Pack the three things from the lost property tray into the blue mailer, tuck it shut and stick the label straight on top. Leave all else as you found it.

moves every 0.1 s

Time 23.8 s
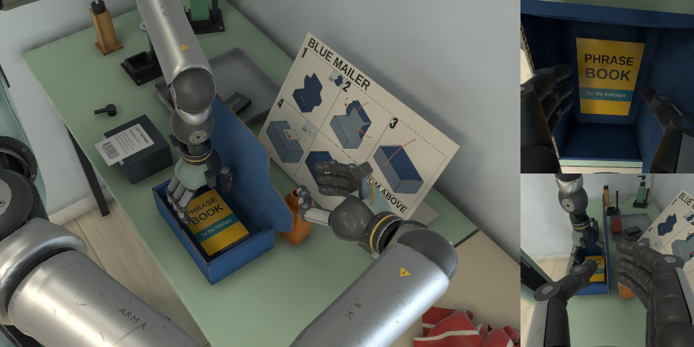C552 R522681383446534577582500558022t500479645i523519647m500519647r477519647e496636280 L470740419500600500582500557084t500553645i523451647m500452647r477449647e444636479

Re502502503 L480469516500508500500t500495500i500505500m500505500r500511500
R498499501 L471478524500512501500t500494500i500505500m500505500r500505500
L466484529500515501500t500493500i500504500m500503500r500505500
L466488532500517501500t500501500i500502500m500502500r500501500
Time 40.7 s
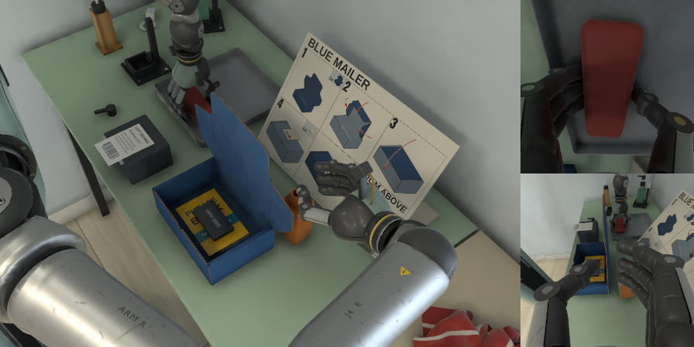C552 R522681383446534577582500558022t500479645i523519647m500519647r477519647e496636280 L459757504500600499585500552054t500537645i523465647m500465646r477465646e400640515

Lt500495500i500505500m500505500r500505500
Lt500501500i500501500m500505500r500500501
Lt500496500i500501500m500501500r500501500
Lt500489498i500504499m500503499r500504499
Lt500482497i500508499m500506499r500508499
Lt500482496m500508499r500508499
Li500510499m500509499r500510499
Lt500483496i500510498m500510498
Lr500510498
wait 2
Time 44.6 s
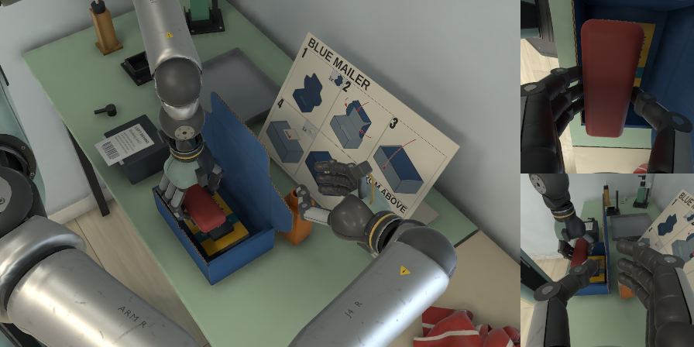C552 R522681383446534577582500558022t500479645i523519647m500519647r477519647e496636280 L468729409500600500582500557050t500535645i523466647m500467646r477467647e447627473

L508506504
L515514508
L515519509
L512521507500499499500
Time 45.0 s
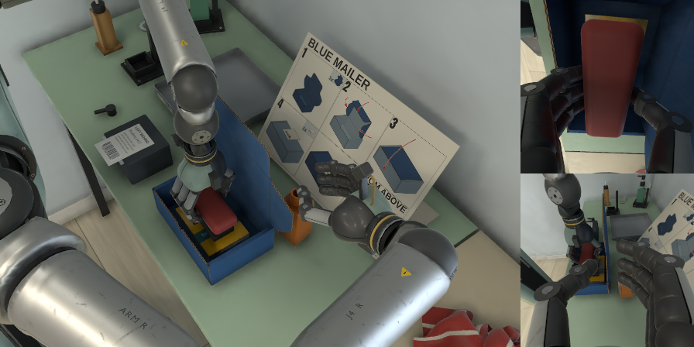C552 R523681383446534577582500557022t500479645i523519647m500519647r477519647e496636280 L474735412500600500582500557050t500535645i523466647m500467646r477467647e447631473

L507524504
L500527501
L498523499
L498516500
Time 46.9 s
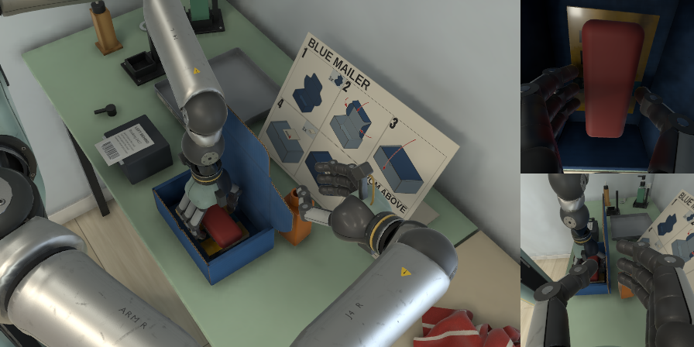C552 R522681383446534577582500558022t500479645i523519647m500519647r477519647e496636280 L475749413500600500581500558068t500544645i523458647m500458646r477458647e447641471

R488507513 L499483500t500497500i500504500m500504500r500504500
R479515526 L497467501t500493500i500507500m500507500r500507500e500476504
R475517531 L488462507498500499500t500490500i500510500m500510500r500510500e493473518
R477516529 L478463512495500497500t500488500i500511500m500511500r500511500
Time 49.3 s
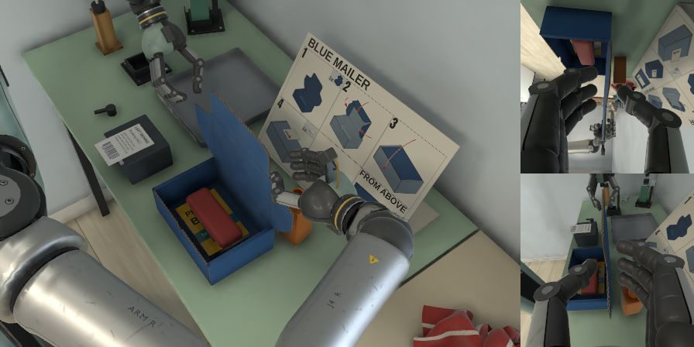C552 R513689396446534577582500558022t500479645i523519647m500519647r477519647e498642282 L462707465541571443581500558023t500521645i523480646m500480647r477480646e360633521

hold
hold
hold
hold
R500499500 L501500501 B499499501
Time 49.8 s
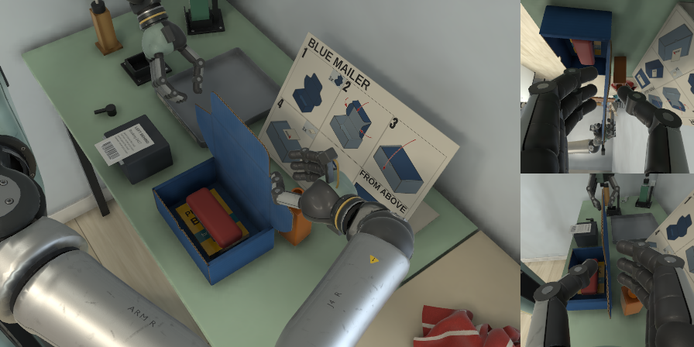C552 R513689396446534577582500558022t500479645i523519647m500519647r477519647e498642282 L462707465541571443581500558024t500522645i523480646m500480647r477480646e360633521

R501499500 L502500501500501500500 B497498502
R502499500500501500500 L503499501 B496498503
R502499500 L504498502 B495497504
R502499501500501500500 L505499503500501500500 B494496505
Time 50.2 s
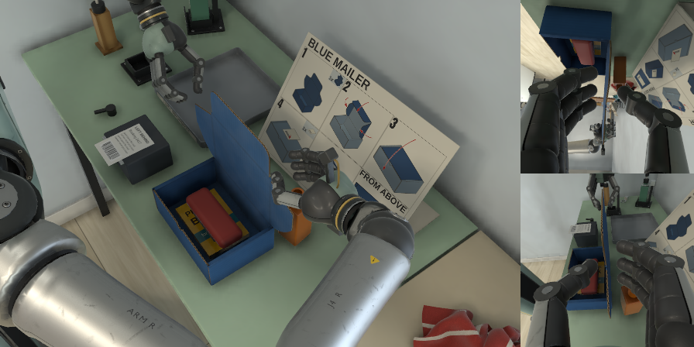C552 R513689396446534577582500558022t500479645i523519647m500519647r477519647e498642282 L462707465541571443581500558024t500522645i523480646m500480647r477480646e360633519

R504500501500501500500 L507500503 B493496506
R505500501500502500500 L509499503500502500500 B492495507
R505499502 L510499505 B491494508
R506499502500502500500 L510499505500502500500 B490494509
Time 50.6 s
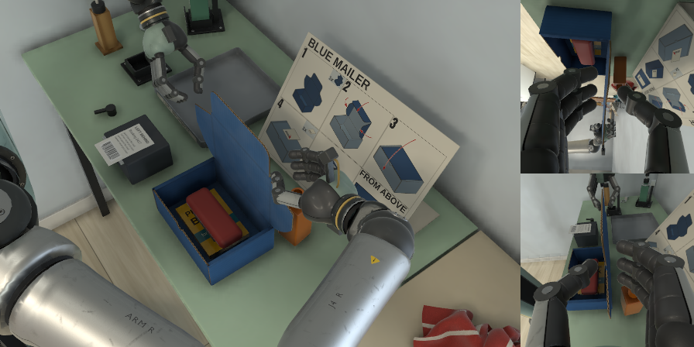C552 R513689396446534577582500558022t500479645i523519647m500519647r477519647e498643282 L462707465541571442582500558024t500522645i523480646m500480647r477480646e359633516

R507499501 L511499505 B489494509
R507499502500502500500 L512499506500502499500 B489493509
R507499503500502500500 L512499507 B488492510
R508500503500502500500 L514500507501502500500 B487492511
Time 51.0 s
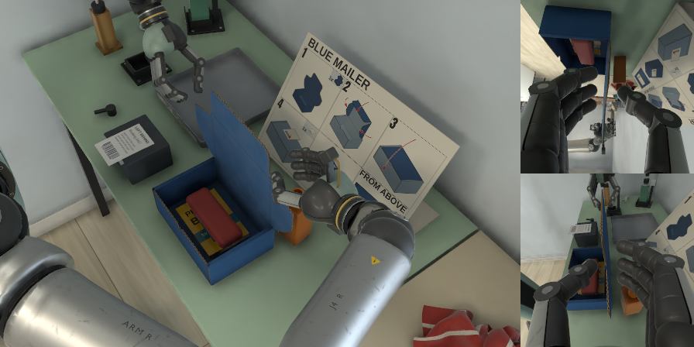C552 R513689397445534577582501558022t500479645i523519647m500519647r477519647e499643281 L462707465541570442581500558024t500522645i523480646m500480647r477480646e358633510

R509500502500503500500 L514500506501502500500 B486492512
R508499502 L514499506500502500500 B486491512
R508499503501502499500 L514499507500502500500 B486491512
R509499503501503499500 L516499508500503500500 B486491512
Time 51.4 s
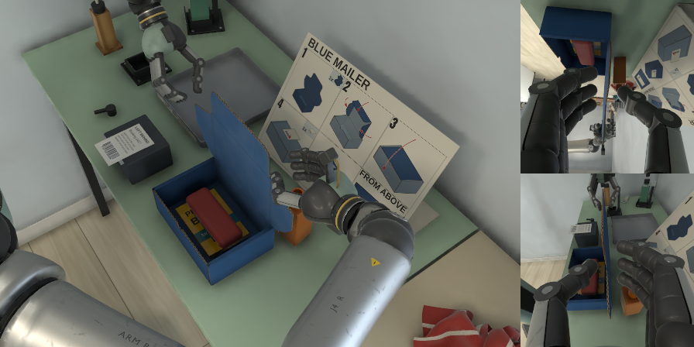C552 R513690396446534577582500558022t500479645i523519647m500519647r477519647e499643281 L462707465541571442581500558024t500522645i523480646m500480647r477480646e358632503

R509499503500503500500 L516499507500503500500e524495498 B486491512
R509499503500502500500 L515499507500502500500 B486491513
R509499503500502500500 L515499507501502500500 B486491512
R508499503500503500500 L514500508501502500500 B486491512
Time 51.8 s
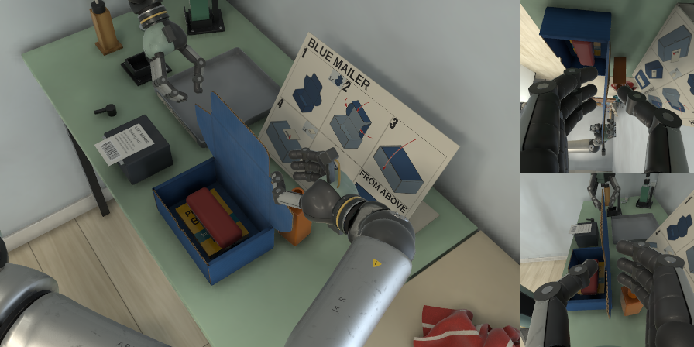C552 R513689397445534577582500558022t500479645i523519647m500519647r477519647e500644281 L462707465541571442582500558024t500522645i523480646m500480647r477480646e358631495

R508499502500503500500 L513499507500502500500 B487492512
R508500502500502500500 L513499507500502500500 B487492511
R507499503500502500500 L513499506500502499500 B488492510
R507499503500502500500 L513499506500502499500 B488493510
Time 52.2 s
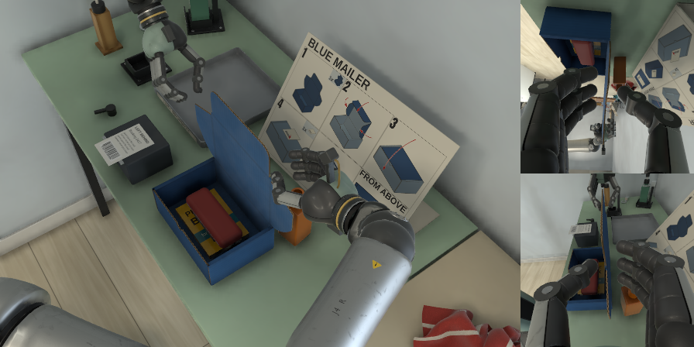C552 R513689397445534577582501558022t500479645i523519647m500519647r477519647e500644280 L462707465541570442581500558024t500522645i523480646m500480647r477480646e359630487

R507499502500502499500 L512499506501502500500 B489493510
R506499502500502499500 L510499506 B489493509
R505499502500502500500 L509499505500501500500 B490494509
R505499501 L508499504500501500500 B491495507
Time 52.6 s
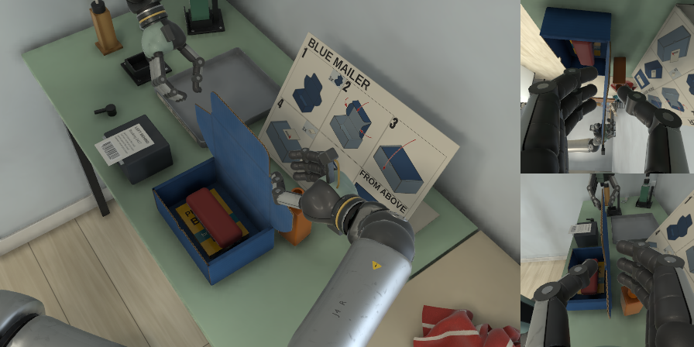C552 R512689397445534577582500558022t500479645i523519647m500519647r477519647e500645280 L462707465541571442581500558024t500522645i523480646m500480647r477480646e360630481

R504499502500501500500 L507500504500501500500 B493495506
R503499502 L506500503500501500500 B494496506
R502499501500501500500 L505499502 B495497505
R501499501 L503499503500501500500 B495498503
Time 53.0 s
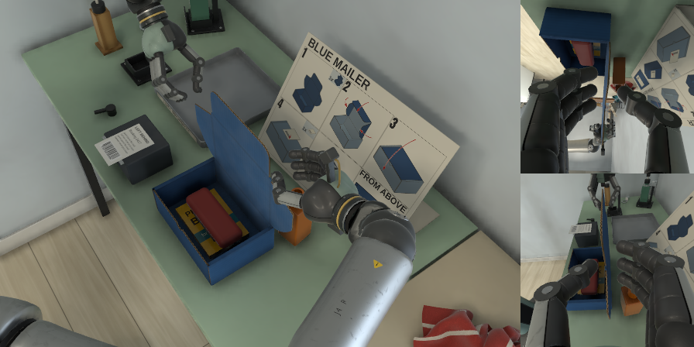C552 R513689397445534576581501558022t500479645i523519647m500519647r477519647e501645280 L462707465541571442581500558024t500522645i523480646m500480647r477480646e361630477

R500499500500501500500 L501499501 B497498502
L500499500
R499499500 L500499500
hold
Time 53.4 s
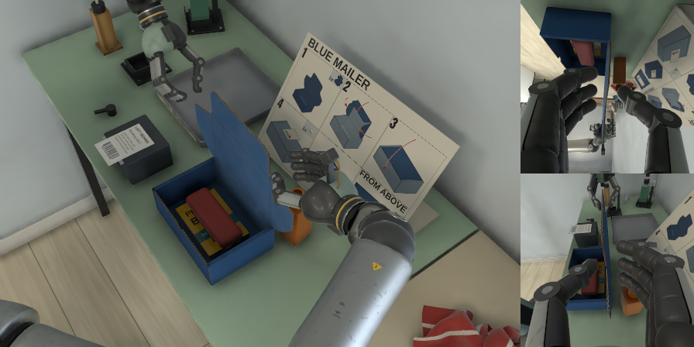C552 R513689397445534577582501558022t500479645i523519647m500519647r477519647e501645279 L462707465541571442581500558024t500522645i523480646m500480647r477480646e362630475

hold
hold
hold
hold
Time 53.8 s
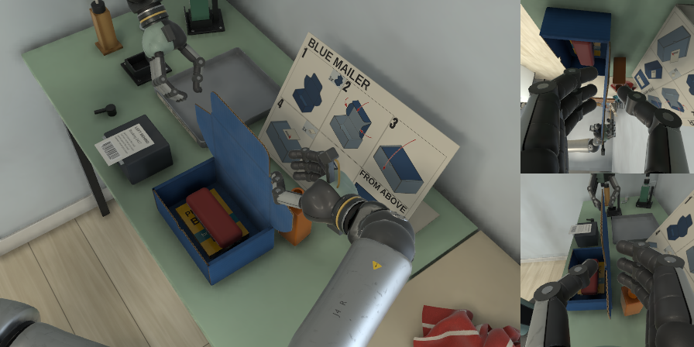C552 R513689397445534577582501558022t500479645i523519647m500519647r477519647e501645279 L462707465541571442581500558024t500522645i523480646m500480647r477480646e362630475

hold
R490498507
R482498514500500499500
R480502519
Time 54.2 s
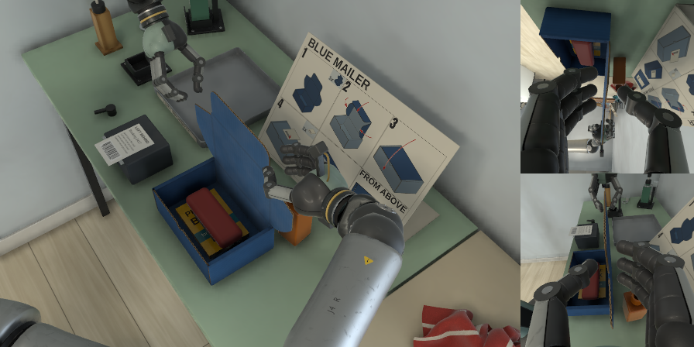C552 R508689400446534577582500558022t500479645i523519647m500519647r477519647e501646280 L462707465541571442581500558024t500522645i523480646m500480647r477480646e362630475

R483505520
R484508521
R486508519
R491505511
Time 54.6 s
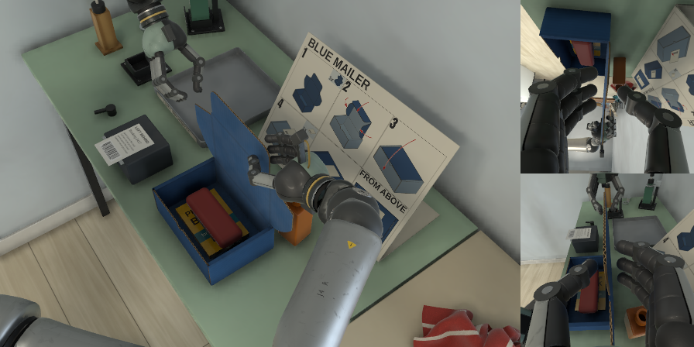C552 R502693409445534576581500558022t500479645i523519647m500519647r477519647e501649285 L462707465541571442581500558024t500522645i523480646m500480647r477480646e362630475

R496501503
hold
Rt500502500i500498500m500498500r500498500
Rt500505500i500495500m500495500r500495500
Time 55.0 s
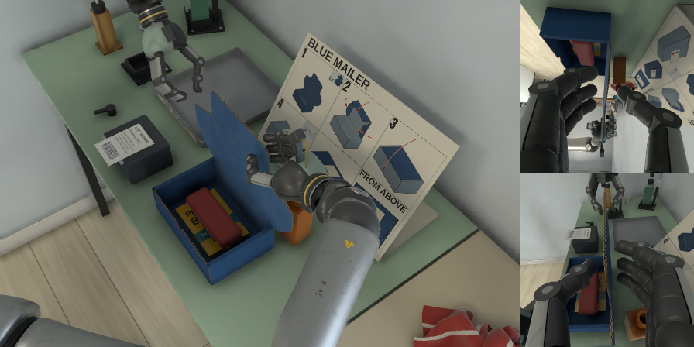C552 R502693409446534577582500558021t500480645i523519647m500519647r477519647e501650285 L462707465541571442581500558024t500522645i523480646m500480647r477480646e362630475

hold
Rt500505500i500495500m500495500r500495500
Rt500505500i500495500m500495500r500495500
Rt500505500i500495500m500495500r500495500
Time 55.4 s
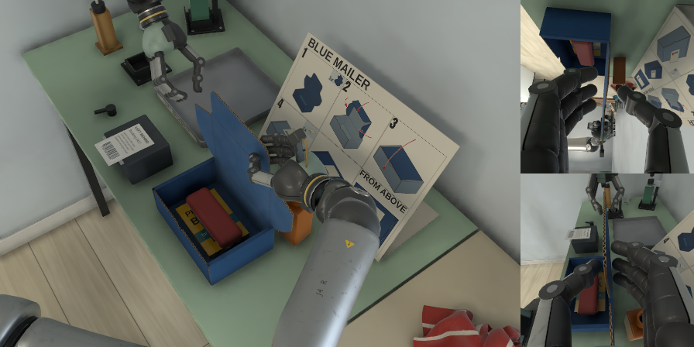C552 R502693409446534577582500558010t500485645i523513647m500513647r477513647e501650285 L462707465541571442581500558024t500522645i523480646m500480647r477480646e362630475

Rt500505500i500495500m500495500r500495500
Rt500505500i500495500m500495500r500495500
Rt500505500i500495500m500495500r500495500
Rt500505500i500495500m500495500r500495500
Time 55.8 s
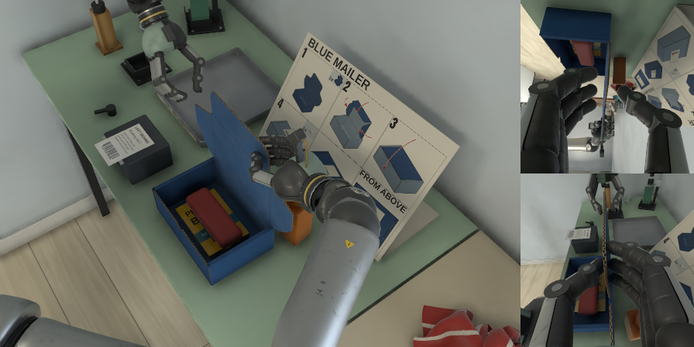C552 R502693409446534577582500558000t500490646i523508647m500508647r477508647e501650285 L462707465541571442581500558024t500522645i523480646m500480647r477480646e362630475

Rt500503498i500498499m500498499r500498499
Rt500509495i500496497m500496497r500496497
Rt500515492i500493496m500493496r500493496
Rt500516492
Ri500493497m500492497r500492497
hold
Rt500514493
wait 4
R499498498
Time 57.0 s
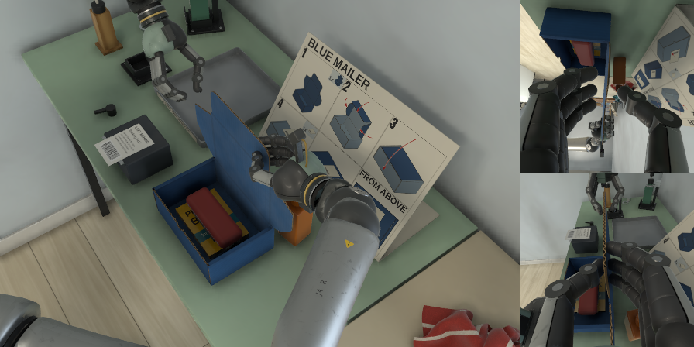C552 R502693410446534577582500558000t500491644i523507646m500507646r477507646e501650285 L462707465541571442581500558024t500522645i523480646m500480647r477480646e362630475

hold
hold
hold
R494499497507500490500
